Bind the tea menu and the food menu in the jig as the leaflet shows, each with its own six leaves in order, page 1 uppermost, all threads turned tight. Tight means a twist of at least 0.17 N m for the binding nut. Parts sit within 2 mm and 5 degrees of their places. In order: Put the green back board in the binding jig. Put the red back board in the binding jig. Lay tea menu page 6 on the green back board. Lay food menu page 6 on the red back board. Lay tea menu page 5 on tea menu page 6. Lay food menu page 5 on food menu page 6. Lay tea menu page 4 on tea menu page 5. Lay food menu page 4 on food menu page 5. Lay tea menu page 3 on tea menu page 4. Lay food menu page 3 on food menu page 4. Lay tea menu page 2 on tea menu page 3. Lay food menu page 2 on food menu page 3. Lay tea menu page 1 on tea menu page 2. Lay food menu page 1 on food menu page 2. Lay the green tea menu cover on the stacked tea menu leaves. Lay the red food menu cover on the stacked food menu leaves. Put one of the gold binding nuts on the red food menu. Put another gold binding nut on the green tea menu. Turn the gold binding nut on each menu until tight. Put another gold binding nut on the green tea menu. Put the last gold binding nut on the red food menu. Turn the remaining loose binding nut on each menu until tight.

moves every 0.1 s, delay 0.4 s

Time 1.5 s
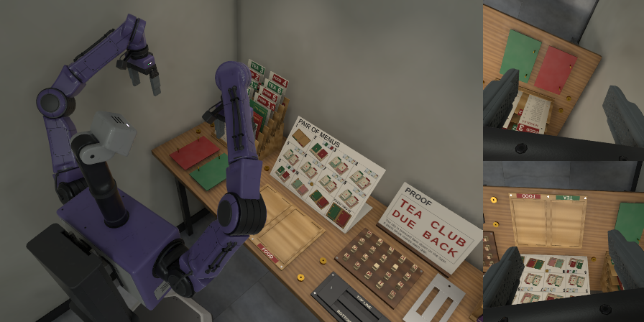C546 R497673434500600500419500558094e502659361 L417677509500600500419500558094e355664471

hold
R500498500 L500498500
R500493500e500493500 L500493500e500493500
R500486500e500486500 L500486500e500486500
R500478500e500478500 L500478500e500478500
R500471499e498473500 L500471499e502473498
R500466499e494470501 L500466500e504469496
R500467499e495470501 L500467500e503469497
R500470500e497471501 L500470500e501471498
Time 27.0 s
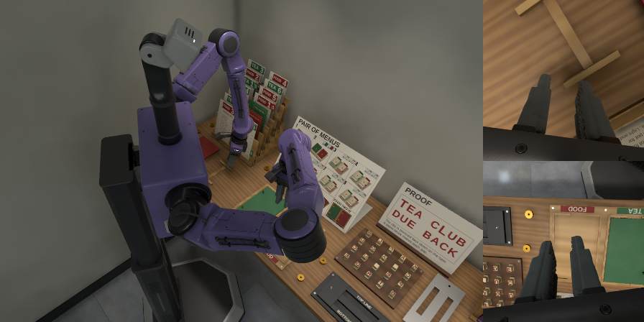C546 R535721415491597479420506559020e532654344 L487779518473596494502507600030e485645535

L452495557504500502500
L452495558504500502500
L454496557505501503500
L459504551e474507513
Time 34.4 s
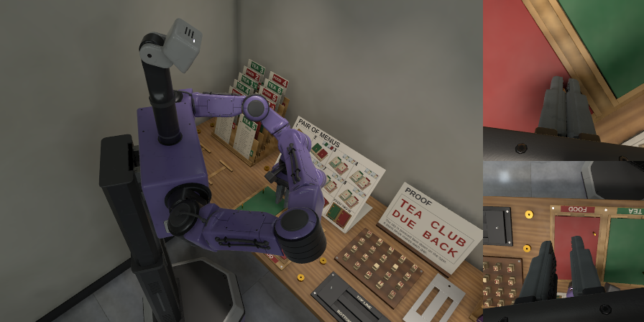C546 R534721415491597479420506559020e532654344 L552789452470595496503505600005e514683490

hold
L500501499
hold
hold
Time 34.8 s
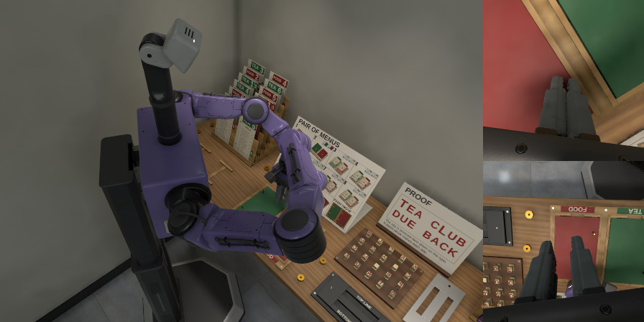C546 R534721415491597479420506559020e532654344 L552790452470595500503501600005e514684487

L499496500
L499478501
L498458506500501499497
L492451522502506495500
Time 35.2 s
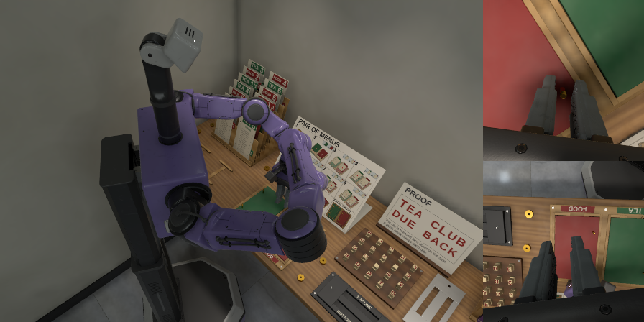C546 R535721415491597478420506559020e532654344 L552790452470595500502501600020e514684487

L483457541504511491497e488434528
L476465556506516488500e481432532
L474469563507517487500e476435530
L475470564507518487500e471439527
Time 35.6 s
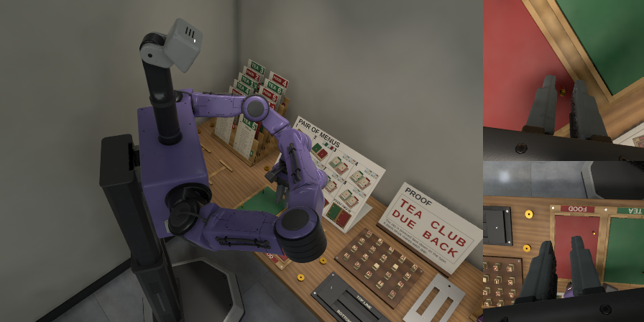C546 R535721415491597478420506559020e532654344 L552785452470595500503501600017e514679488

L476470565507517488500e468445526
L477470564506517490500
L479469565505516491500
L480469565505516492500
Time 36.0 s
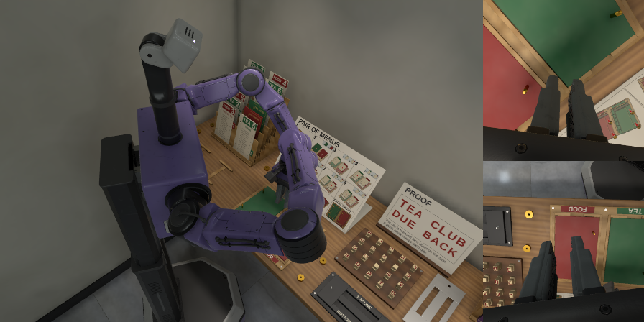C546 R535721415491597479420506559020e532654344 L546772467482598508516495598014e509658497

L481468565505516493500
L484467564504515495500e453472538
L487465564502514496500
L490464563501513498500
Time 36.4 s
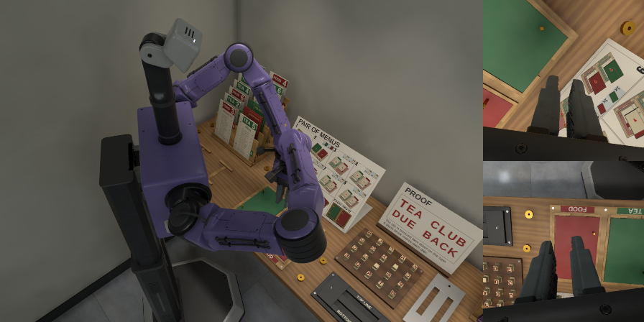C546 R535721415491597479420506559020e532654344 L539763488498599517533485593014e498641506

L492463564501512499500
L494462562500511501500e443501548
L497460561498511502500
L500459560497510503500
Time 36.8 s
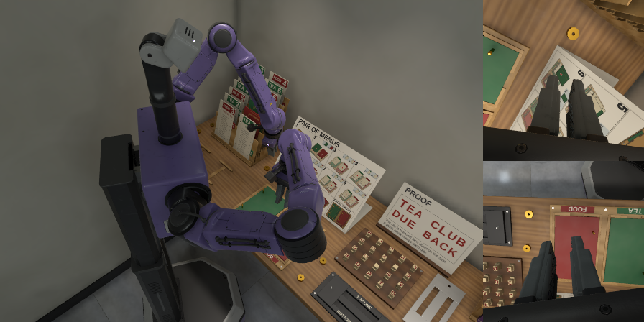C546 R535721415491597479420506559020e532654344 L534752509508598520547479586014e484631518

L502458560496509504500
L503458559495509505500
L504457559494508506500e478518523
L506456558493508507500e489518519
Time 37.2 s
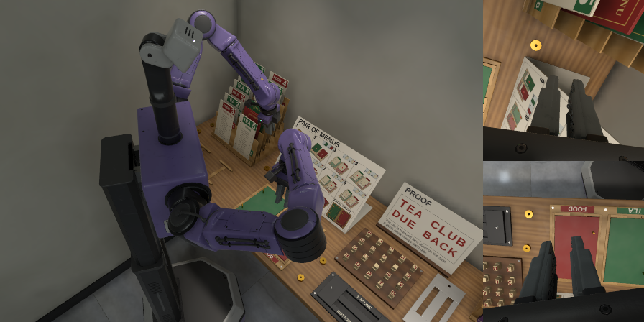C546 R535721415491597479420506559020e532654344 L532740529511598518558479579014e465630534

L507456557492507507500
L509456556492506508500
L509459554491506508500
L508474546492505506500
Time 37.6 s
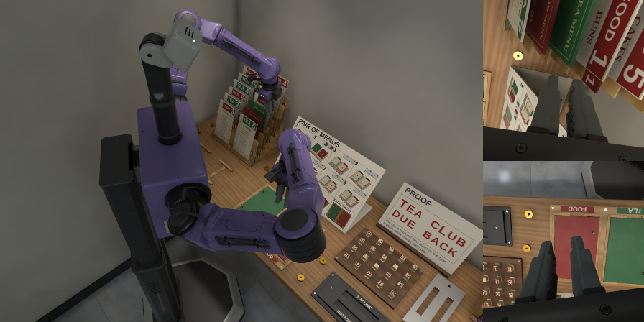C546 R534721415491597479420506559020e532654344 L533726547508599511566486573014e453635544

L505492535494504505500
L502504522
hold
hold
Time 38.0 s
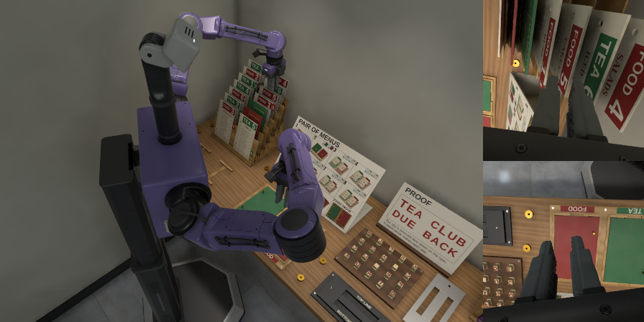C546 R534721415491597478420506559020e532654344 L536712565501600502572498569014e455640547

hold
hold
hold
L501500500e502497497
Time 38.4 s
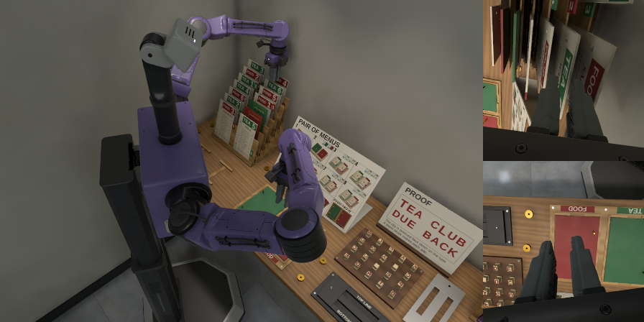C546 R535721415491597478420506559020e532654344 L537711575496600496575506566014e461643548

Le507489489
Le512482481
Le516477474
Le519478471
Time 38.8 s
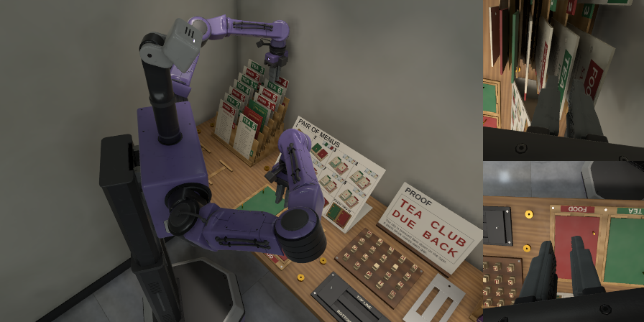C546 R535721415491597478420506559020e532654344 L537710575496600497575505566014e461643548

L500499500500500500500e521480470
Le518486476
hold
hold
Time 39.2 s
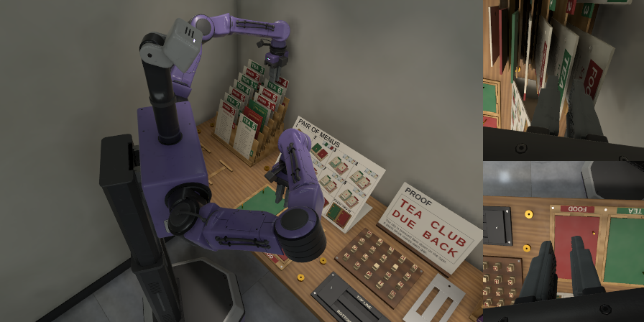C546 R535721415491597478420506559020e532654344 L537711575496600497575505566014e464639543

hold
hold
hold
hold
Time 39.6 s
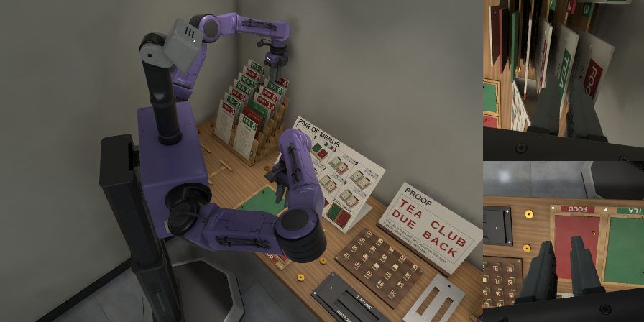C546 R535721415491597478420506559020e532654344 L538711575496600496575505566014e470633535

R488504501500503508500 L500506499
R475507503500505515500 L499514499
R465510504500508521500 L499520499
R462511505500508523503e507515501 L499521500
R461511505501509524500 L500515500
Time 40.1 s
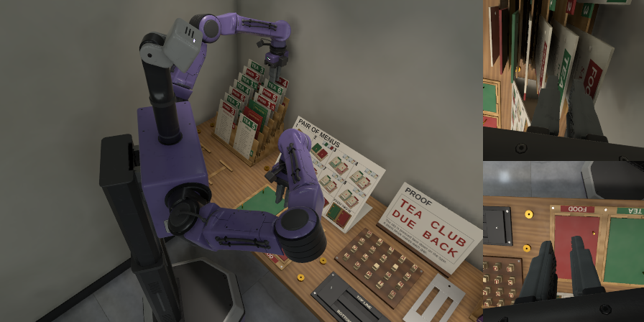C546 R534721415491597478420506559020e532654344 L538711575496600496575505566014e470633535

R461510505501509525500
R463506505500509525500
R464503506500509525500 L500500499500500500486
R466499508499509524500
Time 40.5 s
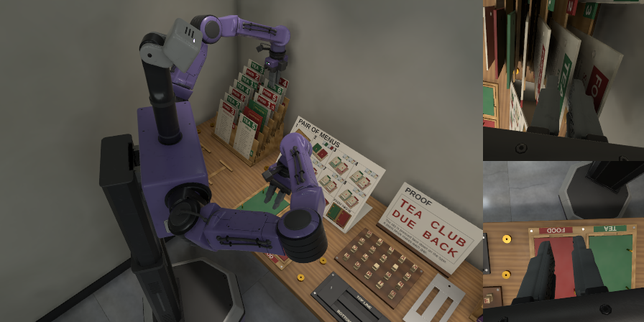C546 R524725417469593480425489565023e533656345 L537716575496600496575506566014e471634536

R467496509499510524500e506520501
R469494509499510524500
R470494509499510524500
R472493509499510524500
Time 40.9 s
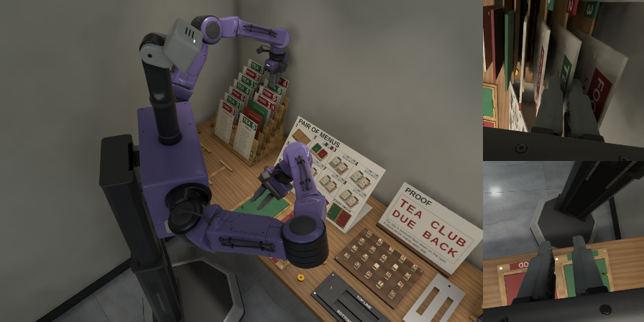C546 R512727418443581485438469572023e535662345 L537718574496600496575506566005e471635536

R473491511499510524500
R477488512498510524500
R480486513498510524500 L500497501
R482485513498510524500 L500477500500500500500
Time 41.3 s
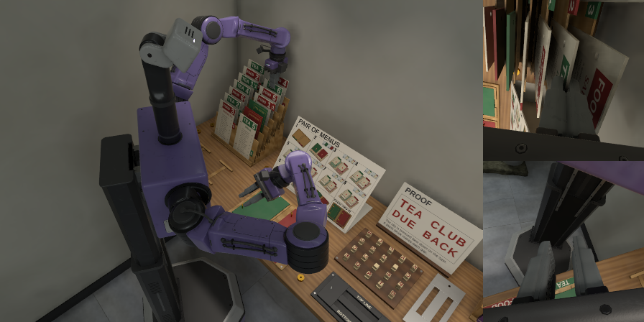C546 R502725421422563492456456578023e537668345 L537718574495600496575507566005e472635536

R483484514498510524500e502522498 L499453499499500501500
R484483514498510524500 L499432498499500501500
R486483513498510523500 L498424498
R490483514497511523500 L499422499502500498500
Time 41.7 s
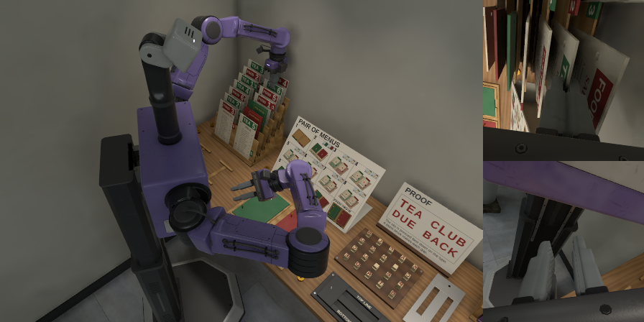C546 R494721425408540500478448583023e538673345 L537717574495600495575507566004e472635536

R494483515497511523500 L500422500505500494500e487486484
R498482517497511524500 L500422500507500492500e486485482
R499482516497511524500 L499426498507500492500e487487483
R500482516497510524500 L498443489503501497500
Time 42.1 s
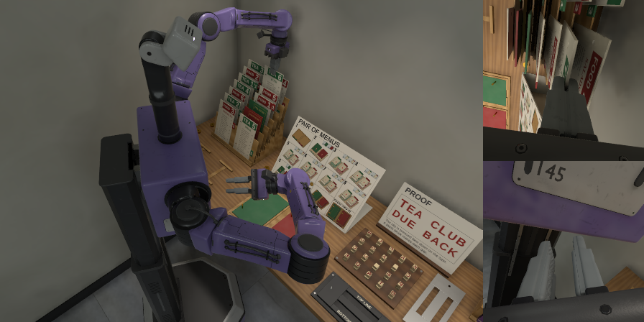C546 R489716430402515510501447585023e539680345 L536697574493600494575509566002e470631534

R501483516497510523500 L497465478496502502500
R505485517496511523500 L496491466489503509500
R510487518496511523500 L496508458484504513500
R513488518496511523500 L495519452480503516500
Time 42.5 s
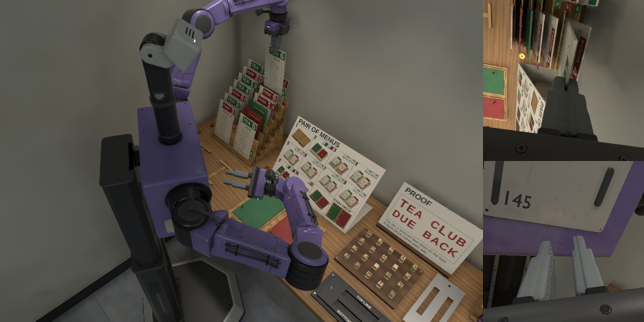C546 R488710435403489522524454585023e538687344 L536673574502600501575498566002e466626528

R514489517496511523500 L494523449479502516500
R514490516496511523500 L493525447478501515500
R515491516495512523500 L493526446477500514500
R518494516495512523500 L494528446476498514500
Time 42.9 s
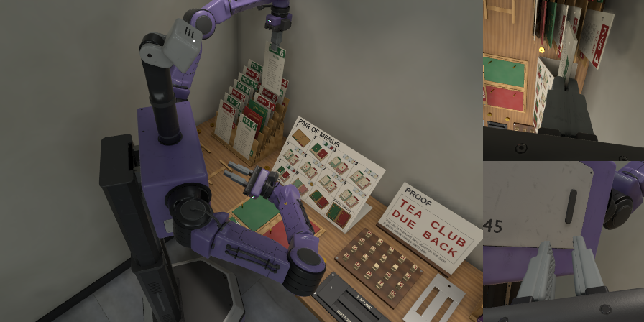C546 R490705440412466534545466583023e538693344 L535669563493599490576512563002e467625526

R520497517494512523500 L494529446476497513500
R522500516494511523500 L495532446475495511500
R523501516494511522500 L495534446475494508500
R523503515494511522500 L496535446474493506500
